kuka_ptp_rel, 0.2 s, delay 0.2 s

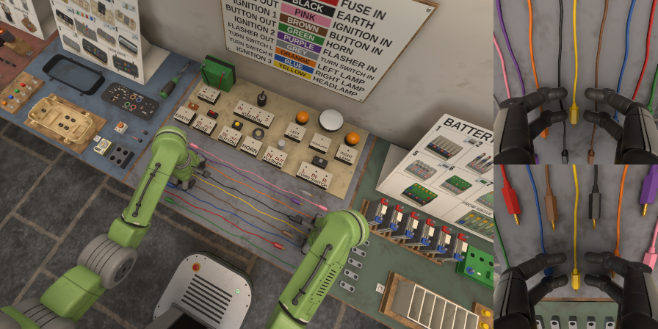R joints 8 -19 77 44 48 -131 41, 480 -252 3, -4 1 -100, 100 -1 -4, 22, tips 18 -19 131, 18 19 131, -18 19 131, -18 -19 131. L joints 0 -14 59 64 54 -140 53, 484 197 2, 0 0 -100, -100 2 0, 22, tips 18 19 131, 18 -19 131, -18 -19 131, -18 19 131. Torso joints 719. Base. Camera 359 -88 790, 29 16 -94, 46 -89 -1

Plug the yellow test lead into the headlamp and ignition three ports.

R: PTP_REL {A1 0.00, A2 0.08, A3 -0.03, A4 -0.06, A5 0.00, A6 0.00, A7 0.00}
R: GRIP(22.2)
L: PTP_REL {A1 0.03, A2 -0.07, A3 0.05, A4 -0.08, A5 -0.06, A6 0.12, A7 0.42}
L: GRIP(22.3)
